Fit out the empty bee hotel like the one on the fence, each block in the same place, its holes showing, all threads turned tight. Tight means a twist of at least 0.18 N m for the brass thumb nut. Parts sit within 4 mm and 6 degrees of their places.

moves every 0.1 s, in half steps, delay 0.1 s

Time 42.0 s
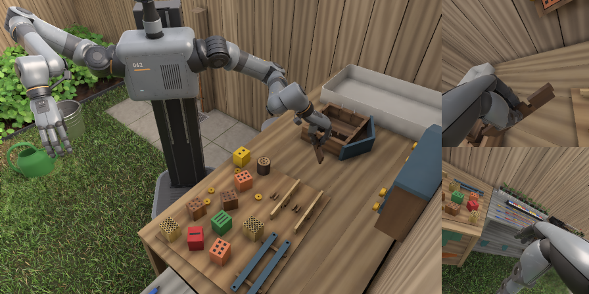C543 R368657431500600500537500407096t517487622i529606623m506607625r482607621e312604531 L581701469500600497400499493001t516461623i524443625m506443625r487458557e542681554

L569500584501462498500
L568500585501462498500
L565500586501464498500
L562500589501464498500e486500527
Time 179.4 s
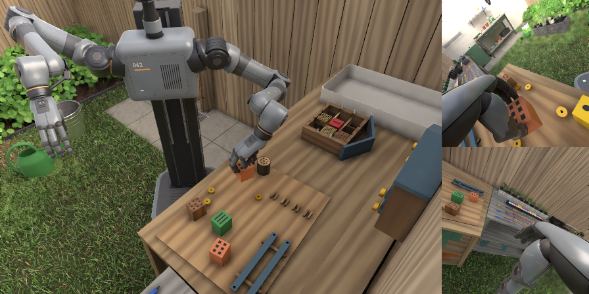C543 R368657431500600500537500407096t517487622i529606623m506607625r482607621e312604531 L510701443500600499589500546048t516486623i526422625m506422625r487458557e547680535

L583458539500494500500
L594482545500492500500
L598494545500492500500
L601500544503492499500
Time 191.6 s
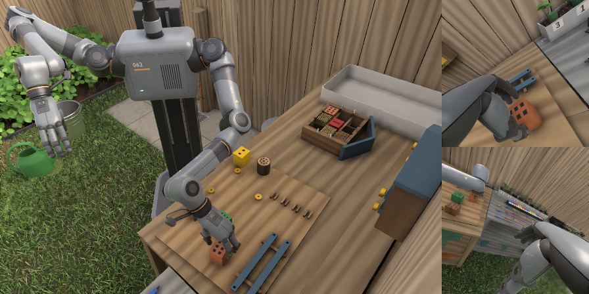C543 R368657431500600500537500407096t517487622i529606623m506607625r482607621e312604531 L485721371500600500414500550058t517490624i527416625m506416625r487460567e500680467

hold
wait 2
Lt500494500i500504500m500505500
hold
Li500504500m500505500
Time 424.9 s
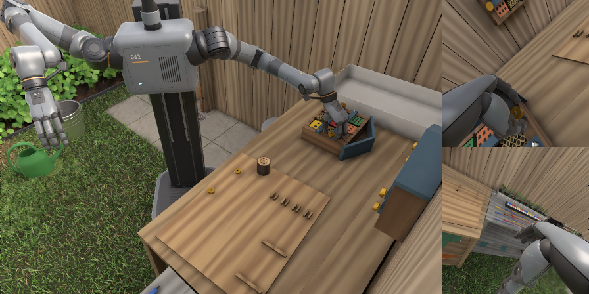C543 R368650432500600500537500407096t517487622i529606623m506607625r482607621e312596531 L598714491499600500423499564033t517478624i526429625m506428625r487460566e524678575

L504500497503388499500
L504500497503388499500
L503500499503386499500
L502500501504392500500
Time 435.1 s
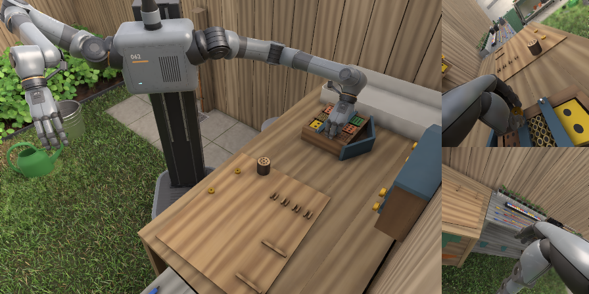C543 R368650432500600500537500407096t517487622i529606623m506607625r482607621e312596531 L598714491501600499571500570015t517470623i525440625m506438624r487458557e549659555

L502496501502586501500e534456423
L502496501502542501500
hold
hold
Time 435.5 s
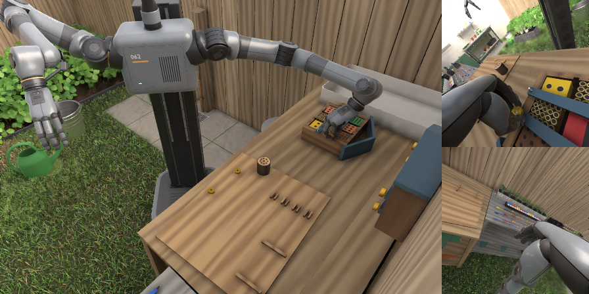C543 R368650431500600500537500407096t517487622i529606623m506607625r482607621e312596531 L598714491500600500596500528015t518470623i525439625m506438624r487458557e553653545

R499500502
hold
hold
L498494499
hold
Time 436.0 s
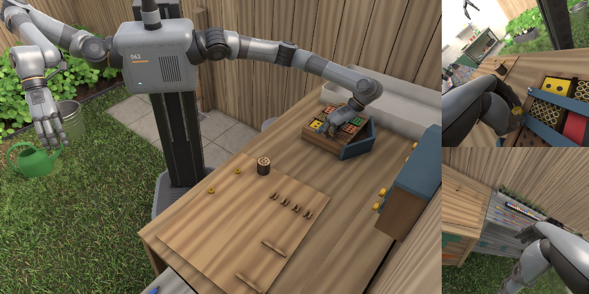C543 R368650432500600500537500407096t517487622i529606623m506607625r482607621e312596531 L598714491500600500596500528015t518470623i525439625m506438624r487458557e554653544

Lt501473489i499515494r500499499
hold
hold
Lt501486496i499508498m500507498
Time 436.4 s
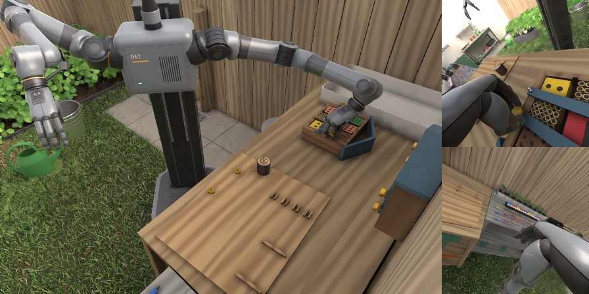C543 R368650432500600500537500407096t517487622i529606623m506607625r482607621e312596531 L598714491500600500596500528015t517470623i525439625m506437624r486457556e554653545

Lt501500500i500500501m500501500r500501501
L498494499500496500500t501501500i500499500m500499500
L498496499500490500500t500501500i500499499m500499499
L500498500500486500500t500501499i500498499m500498499
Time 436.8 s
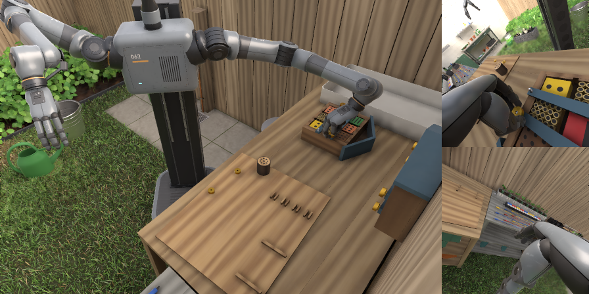C543 R368650432500600500537500407096t517487622i529606623m506607625r482607621e312596531 L598713491500600500595500530020t518473624i525437625m506436625r486458557e553653545

L500498500500480500500t500502500i500498500m500497500
L498500499500452500500t500507500i501491500m500493500r500501503
L496504498500420500500t499506500r500501505
L496502500500404500500t499503500i500495499r500501505e465512592
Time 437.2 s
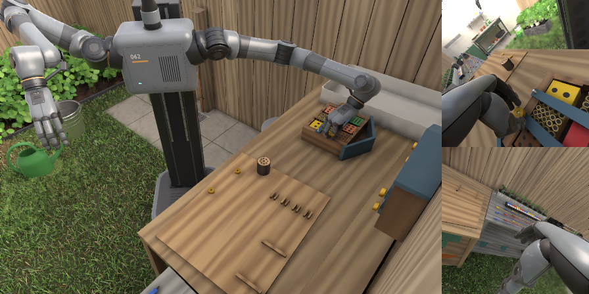C543 R368650431500600500537500407096t517487622i529606623m506607625r482607621e312596531 L598713490500600500588500548026t518475623i525433625m506432624r487458558e552654550

L497500501500402500500i500499500r500501505
L498500499500400500500r500501505
L497502496500400500500
L497504496500400500500e447518567
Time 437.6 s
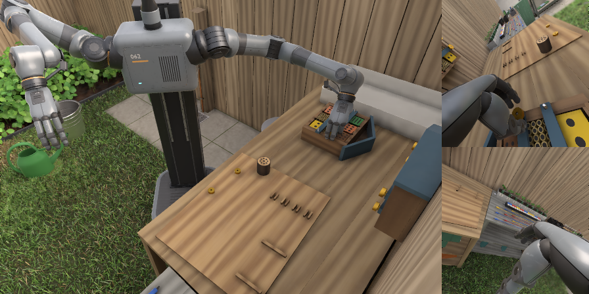C543 R368650432500600500537500407096t517487622i529606623m506607625r482607621e312596531 L598713491500600501524499597034t517478623i526428625m506428624r487460566e541657573

L499502497500402500500e440550545
L501500498500400500500e442558528
L501500498501400498500
L500502496501400498500e462556496
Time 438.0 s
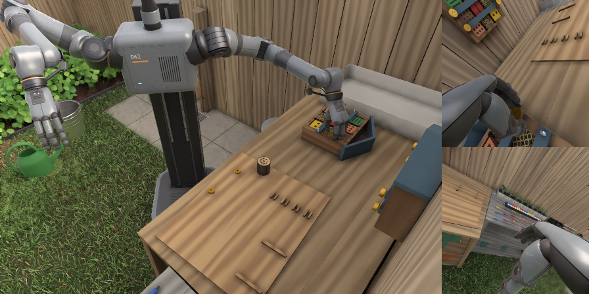C543 R368650432500600500537500407096t517487622i529606623m506607625r482607621e312596531 L598713491499600501453499588034t517478623i526428625m506428624r487460566e530666580

L500502496501402498500
L502500496501402498500
L503500499501406498500
L501500498501440498500
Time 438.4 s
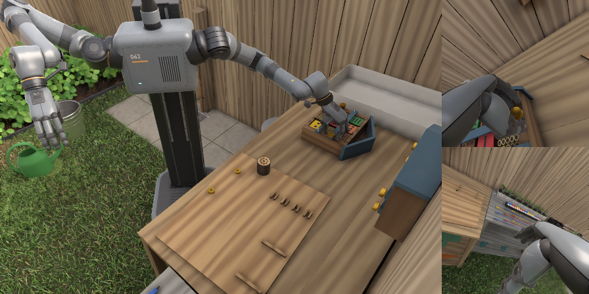C543 R368650432500600500537500407096t517487622i529606623m506607625r482607621e312596531 L599713490499600500406499534034t517478623i526428625m506428624r487460567e526679572

hold
hold
hold
hold
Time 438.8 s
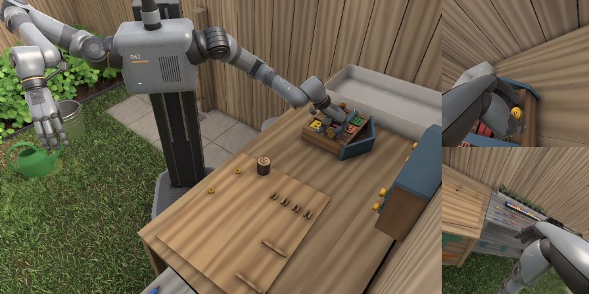C543 R368650432500600500537500407096t517487622i529606623m506607625r482607621e312596531 L599713490500600500402500518034t517478623i526428625m506428624r487460567e526681570

hold
L501502498
hold
L500502500
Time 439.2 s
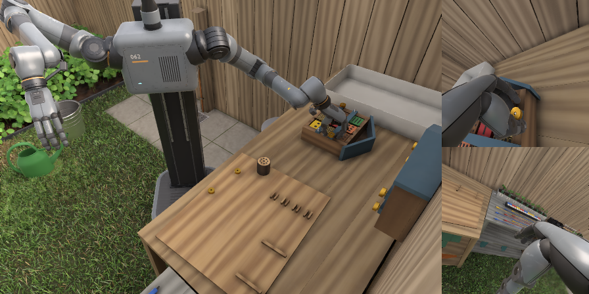C543 R368650432500600500537500407096t517487622i529606623m506607625r482607621e312596531 L599714490500600500402500518034t517478623i526428625m506428624r487460567e526681570

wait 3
L501498503t500496500i499506499m500504500
L500496504
Lt500496500i500505500m500504500
L499500502t500497500i500503500m500505500
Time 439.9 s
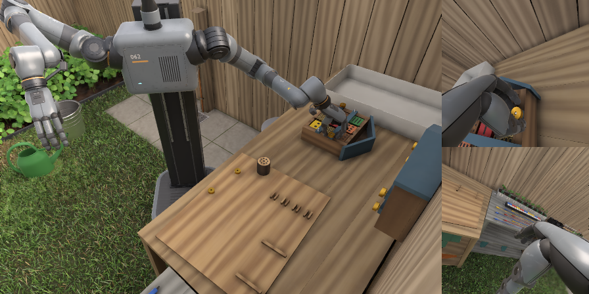C543 R368650432500600500537500407096t517487622i529606623m506607625r482607621e312596531 L599713491500600500402500518026t517475623i525433624m506432624r487460567e526681570

L499500502500502500500t500497500i500504500
Lt500497500i500504500m500505500
Lt500499500i500504500m500505500
L500500500500502500500t500496499i500502499m500502499
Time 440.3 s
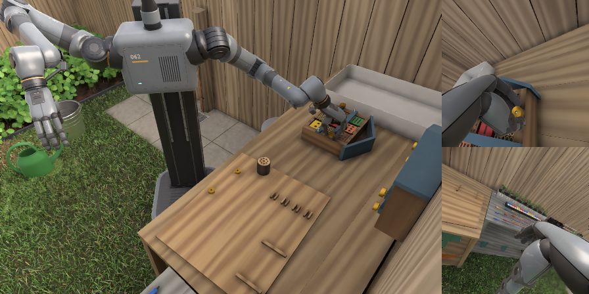C543 R368650432500600500537500407096t517487622i529606623m506607625r482607621e312596531 L599713491500600500402500519020t517473624i525437625m506436625r487460567e525681570

L498500499500504500500t501484496i500506498m500506497r500500498
L498500499500512500500t502474491i499511496m500511495r500500497
L498500499500536500500t503472489i499513495m500513494
L498500499500562500500t503472489i499514495m500514494r500500497
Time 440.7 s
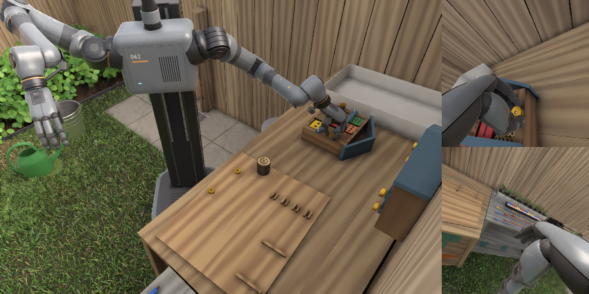C543 R368650432500600500537500407096t517487622i529606623m506607625r482607621e312596531 L598714491500600500405500531016t517470623i525438624m506437624r487460564e525679573

L499500502498574499500m500515494r500500497
L499500502497572501500t502474490r500500497
L500500500499544502500r500500497
L500500500500516500500e507482508
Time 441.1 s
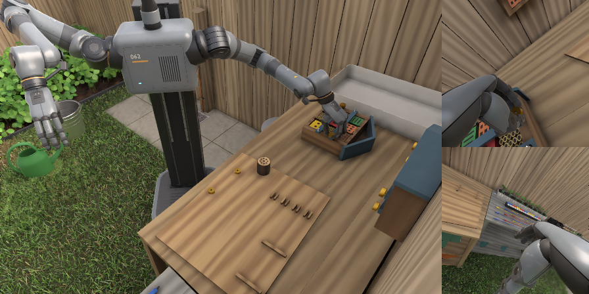C543 R368650432500600500537500407096t517487622i529606623m506607625r482607621e312596531 L598713491500600500429500571015t518470623i525439624m506437624r487460560e527671579

Lt501476491i499511496m500513494r500499497
Lt501475491m500514494
Lt502473490i499512496m500514493
L500500500499510502500r500499499
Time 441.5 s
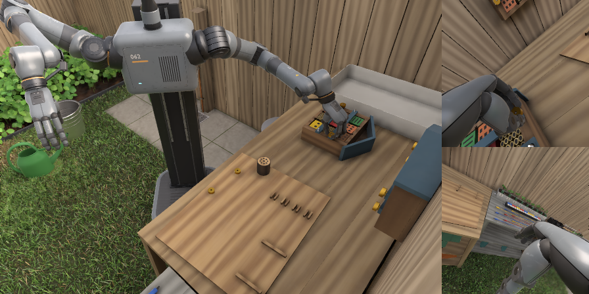C543 R368650432500600500537500407096t517487622i529606623m506607625r482607621e312596531 L598713491500600500430500571015t518470623i525439624m506437624r487459557e527670579

L500500500500524500500
L500500500500538500500t501476491i499511496m500513494r500499499
L499500502500548500500t500482494i499508498m500510496r500499499
L499502502499552502500
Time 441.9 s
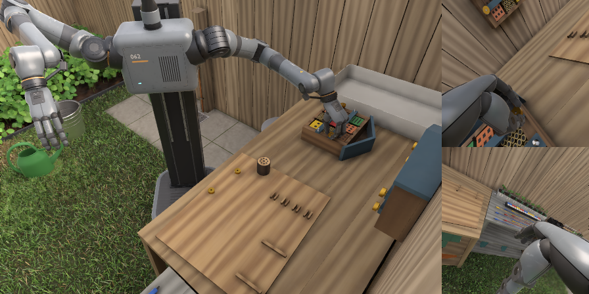C543 R368650432500600500537500407096t517487622i529606623m506607625r482607621e312596531 L598713491500600500450500587015t518470623i525439624m506437624r486458556e530665580

L499500502499548502500
L500500500500530500500t500479493i499510497m500512495
L500500500500512500500t500476491i499512495m500514494
Lt500473490i499513495m500514494
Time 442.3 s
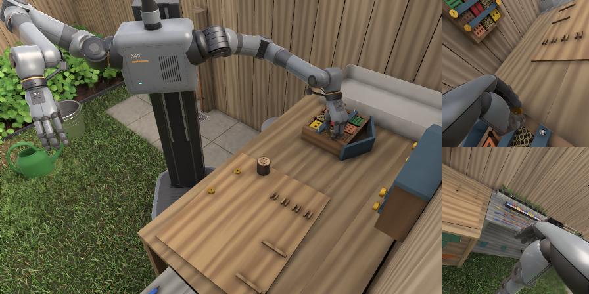C543 R368650432500600500537500407096t517487622i529606623m506607625r482607621e312596531 L598713491500600500471500596015t519470623i525439624m506437624r486457556e533662579

hold
Lt499480493i499509497m500511495
Lt499493498i500503499m500504499
L500500500500498500500t500501500i500499500m500499500
L500500500500494500500t500501500i500499500m500499500
L498500499500490500500t500501500i500499500m500498500
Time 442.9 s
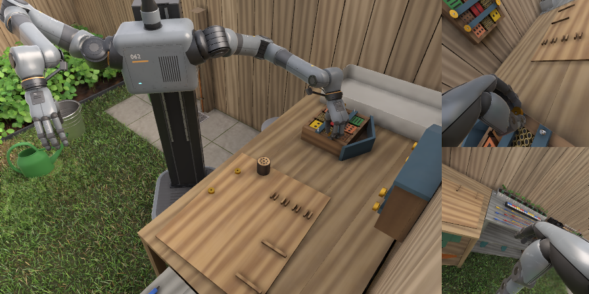C543 R368650432500600500537500407096t517487622i529606623m506607625r482607621e312596531 L598713491500600500469500595019t519472623i525437624m506436625r486457556e533662579

L501500498500488500500t500502500i500498500m500498500
L504500500500482500500t499505500i501494500m500494500r500501502
L504500502500454500500t498507500i501493500m500494500r500501505
L502502501500424500500t498506500r500501506
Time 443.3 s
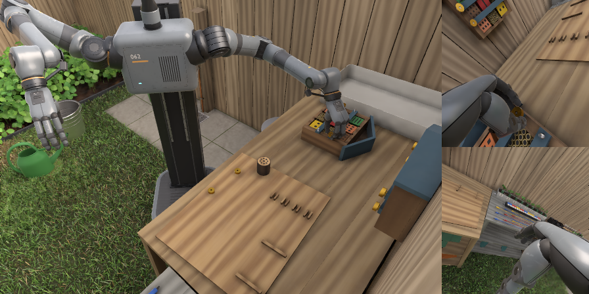C543 R368650432500600500537500407096t517487622i529606623m506607625r482607621e312596531 L599713491500600500451500587029t518476623i525432624m506430625r487458558e531663580

L501500498501412498500t499502500i500497500r500501505
L502498496501414498500r500501505
L502498496501444498500r500501504
hold
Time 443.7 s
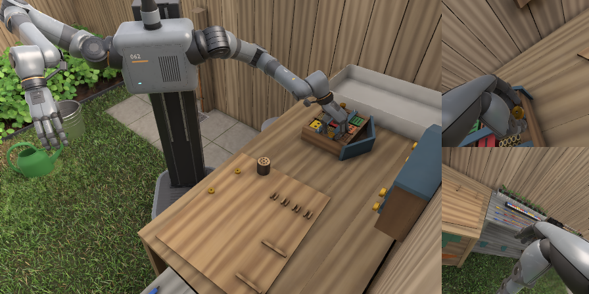C543 R368650432500600500537500407096t517487622i529606623m506607625r482607621e312596531 L599713491500600500412500548033t517478623i526429624m506429625r487459565e527673577

L500500500500498500500r500500502
L499500502
L499500502500500500500t499498500i500502500m500503500
Lt499495500i500504500m500505500
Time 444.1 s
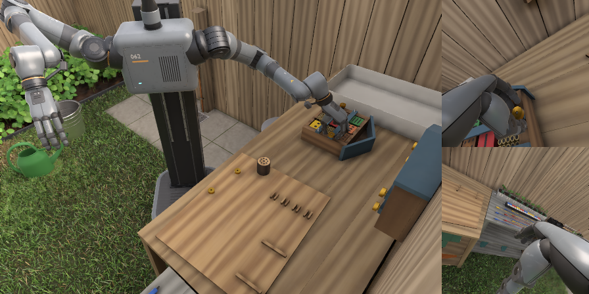C543 R368650432500600500537500407096t517487622i529606623m506607625r482607621e312596531 L599713491500600500412500547032t517478623i526429624m506429625r487459567e527673577

L498502499m500505500
Lt500496500i500504500m500505500
L497500501500502500500t500496500i500504500m500505500
Lt500501500i500504500m500505500
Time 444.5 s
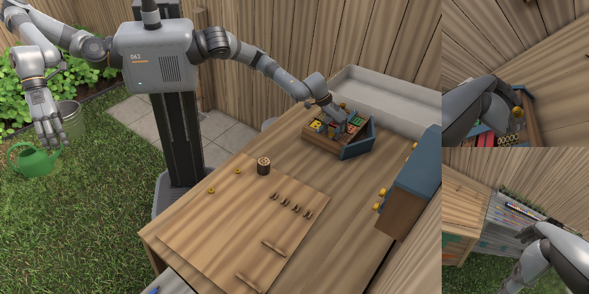C543 R368650432500600500537500407096t517487622i529606623m506607625r482607621e312596531 L599714491500600500412500548022t516473623i525434624m506436625r487459567e527673577

L500500500i500504500m500503500
L500500500500502500500t501494499i500502500m500504499
Lt502479494i499508497m500510495r500500497
L499500502500504500500t504466487i499515494m500516492
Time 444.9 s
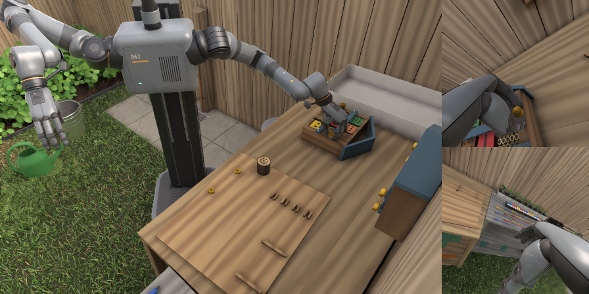C543 R368650432500600500537500407096t517487622i529606623m506607625r482607621e312596531 L599714491500600500413500549018t517472623i525437624m506437625r487459566e526673577

L500500500500508500500t505464484i499517493m500518490r500500497
L500500500500518500500i499518493m500519491r500500497
L500500500500526500500m500518491r500500497
L500500500500528500500t504472489i499514495m500515493r500500497
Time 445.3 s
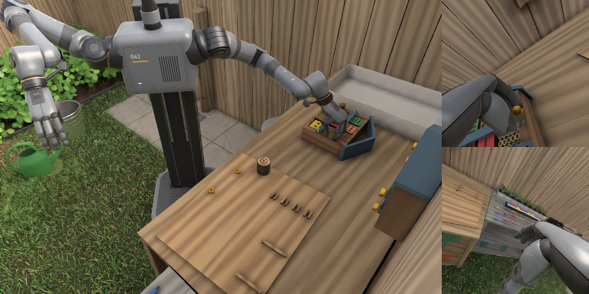C543 R368650432500600500537500407096t517487622i529606623m506607625r482607621e312596531 L599714491500600500419500559015t517470623i525437624m506438624r487459562e527671579

L498500499500528500500t502476491i499512496m500513494r500500497
L498500499499528502500
L498500499499530502500t501472489i499514495m500514494r500499497
L496500498500530500500t501469487i499517494m500516493
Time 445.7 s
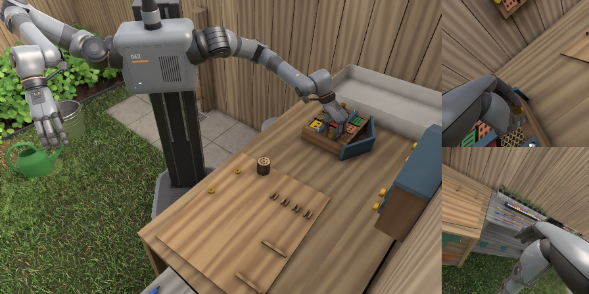C543 R368650432500600500537500407096t517487622i529606623m506607625r482607621e312596531 L599714491500600500434500575015t519469623i525437624m506439624r487459559e529666581

L496500498500530500500t501466485i499518493m500517492
L496500498500530500500r500499499e506496497
L496498495500528500500e502512492
L496498495499518502500r500499499
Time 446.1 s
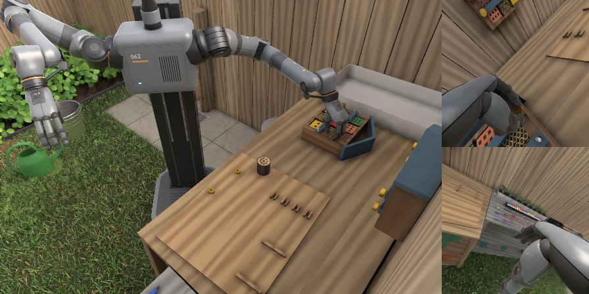C543 R368650432500600500537500407096t517487622i529606623m506607625r482607621e312596531 L599714491501600500451500587014t519469623i525437624m506439624r487458557e530665580

L496498495499508502500
hold
hold
L496500495500508500500
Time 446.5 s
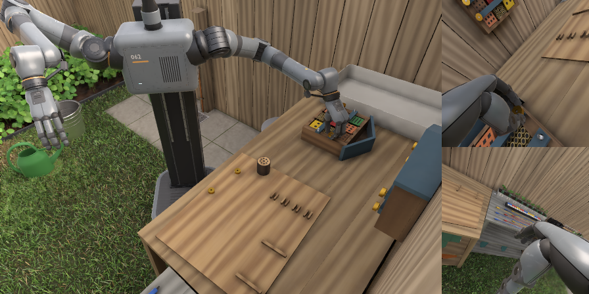C543 R368650432500600500537500407096t517487622i529606623m506607625r482607621e312596531 L599714491500600500453500588014t519469623i525437624m506439624r486457556e530665580

L495500497500514500500t499466485
L495498497500520500500
L495498497500524500500
L495498497499526502500
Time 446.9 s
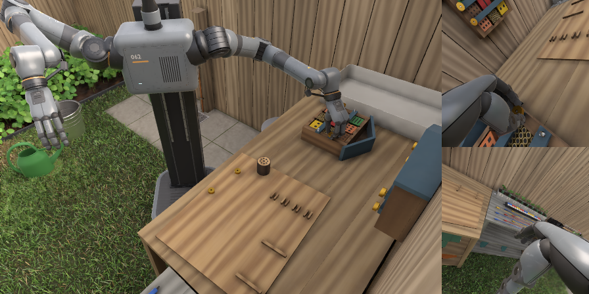C543 R368650432500600500537500407096t517487622i529606623m506607625r482607621e312596531 L599714492501600500465500594014t519469623i525437624m506439624r486457556e532664580

L495498497499526502500
L493498496500516500500
hold
hold
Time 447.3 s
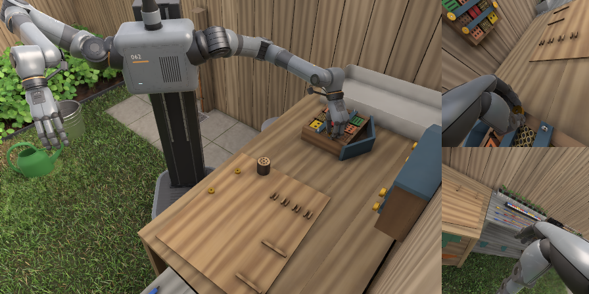C543 R368650432500600500537500407096t517487622i529606623m506607625r482607621e312596531 L599714492501600500475500597014t519469623i525437624m506440624r486457556e533663579

L498498499500500500500t498467484m500516492
hold
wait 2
L500500500500500500500
hold
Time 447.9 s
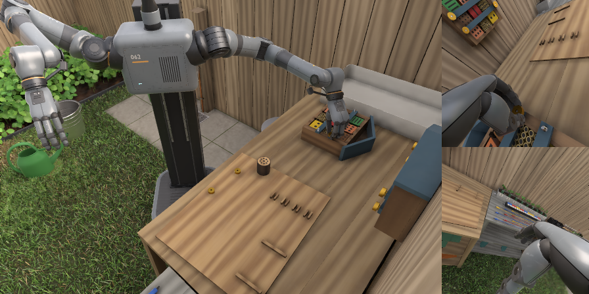C543 R368650432500600500537500407096t517487622i529606623m506607625r482607621e312596531 L599714492501600500475500597014t518469623i525437624m506440624r486457556e533663579

hold
Lt498467485
L498498499t498476491i499513496m500511495
L496498498500504500500t499493498i500504499m500503499
L493498496499506502500t500501500i500499500m500499500
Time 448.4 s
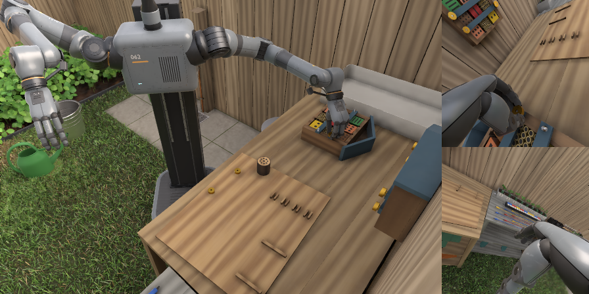C543 R368650432500600500537500407096t517487622i529606623m506607625r482607621e312596531 L599714492501600500474500597015t518469623i525436624m506439624r486457556e533663579

Lt500501500i500499500m500499500
Lt500501500i500499500m500498500
Lt500501500i500498500m500498500
Lt500505500i501494500m500493499r500501502
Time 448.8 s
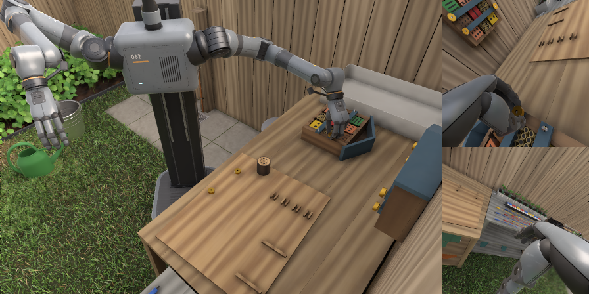C543 R368650432500600500537500407096t517487622i529606623m506607625r482607621e312596531 L599714491500600499476501597020t518472623i525435624m506436625r486457556e533663579

Lt499510500i501490500m500488499r500501505
Li501493500r500500506
Lt499505500m500495500r500501505
Lr500501505
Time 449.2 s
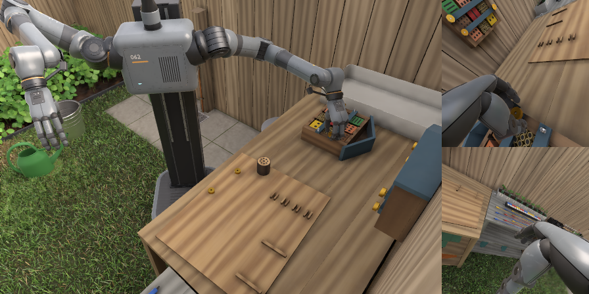C543 R368650432500600500537500407096t517487622i529606623m506607625r482607621e312596531 L598713491500600500476500597039t517481623i526426624m506424624r487458561e533663578

Lm500501500
Lt500499500r500501503
hold
L498496499500502500500
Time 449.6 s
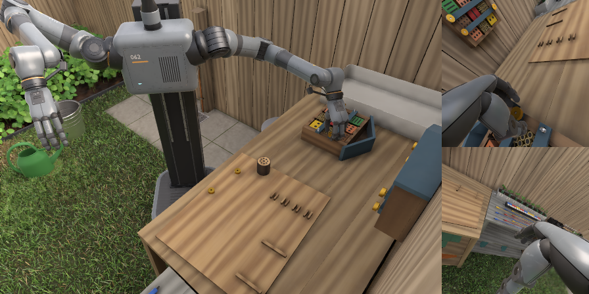C543 R368650432500600500537500407096t517487622i529606623m506607625r482607621e312596531 L598713491500600500476500597039t517481623i526426624m506425624r487460566e533663578

L495482497500506500500
L483470493500512500500
L457468482500520500500
L432474471500526500500
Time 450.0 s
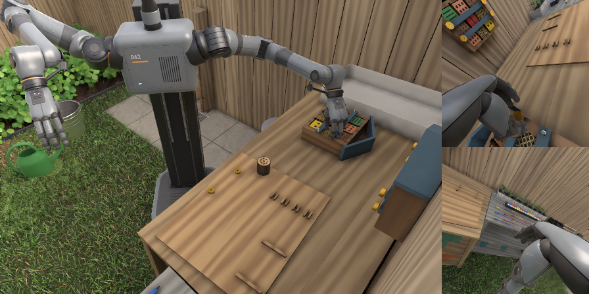C543 R368650432500600500537500407096t517487622i529606623m506607625r482607621e312596531 L594708489500600500485500599039t517481623i526426624m506425624r487460566e533662579

L413484463500532500500
L401494460502534501500
L399498456502534501500e505494498
L399500456500536500500e510494494
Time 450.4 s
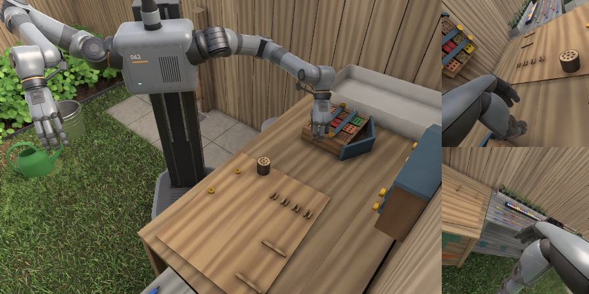C543 R368650432500600500537500407096t517487622i529606623m506607625r482607621e312596531 L574706480501600500510499600039t517481623i526426624m506425624r487460566e534661579

L401500457499536502500e513496489
L401500457499534502500
L400500459499534502500
L400500459500536500500
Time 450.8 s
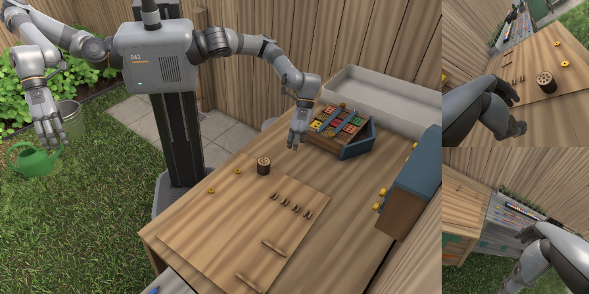C543 R368650432500600500537500407096t517487622i529606623m506607625r482607621e312596531 L552706470500600500535500594039t517481623i526426624m506425624r487460566e537661576

L401498457500536500500
L401498457499534502500
L401500457499534502500
L401500457500534500500
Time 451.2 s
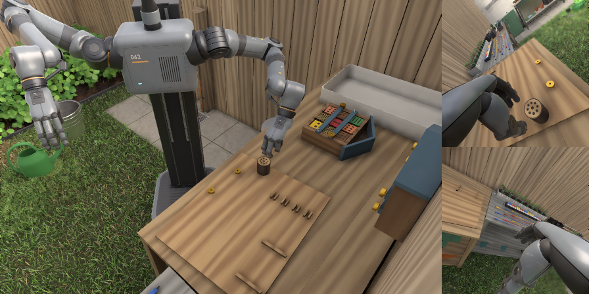C543 R368650432500600500537500407096t517487622i529606623m506607625r482607621e312596531 L530706460500600500559500581039t517481623i526426624m506425624r487460566e543661566

L400500459500536500500
L402500458500534500500e536488419
L401500457499534502500
L401498457499534502500
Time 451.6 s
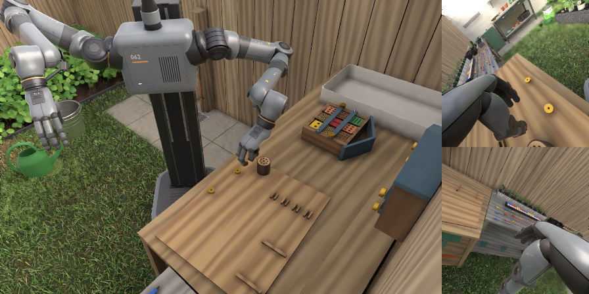C543 R368650432500600500537500407096t517487622i529606623m506607625r482607621e312596531 L508707450501600500578499563039t517481623i526426624m506425624r487460566e551658548

L403498456499534502500
L403502456499536502500
L405516457499536502500
L415534460499532502500
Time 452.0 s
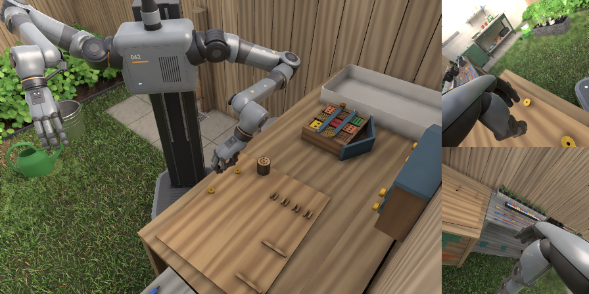C543 R368650432500600500537500407096t517487622i529606623m506607625r482607621e312596531 L487708441501600500592499540039t517481623i526426624m506425624r487460566e552661525

L441560471499522502500
L467576485499512502500
L487570495
L498552499
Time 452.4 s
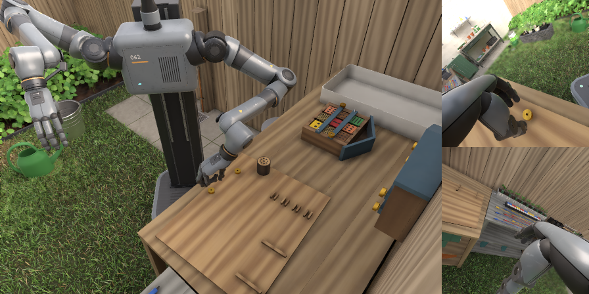C543 R368650431500600500537500407096t517487622i529606623m506607625r482607621e312596531 L478722436500600501596499529039t517481623i526426624m506425624r487460566e547670517

L502528501
L500508500
hold
hold
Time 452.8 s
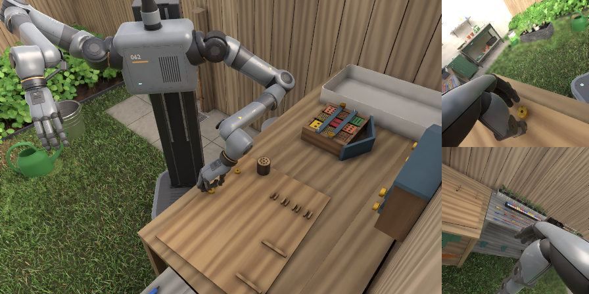C543 R368650432500600500537500407096t517487622i529606623m506607625r482607621e312596531 L478726436500600500596500529039t517481623i526426624m506425624r487460566e546671517

hold
L500500500
hold
L500498500
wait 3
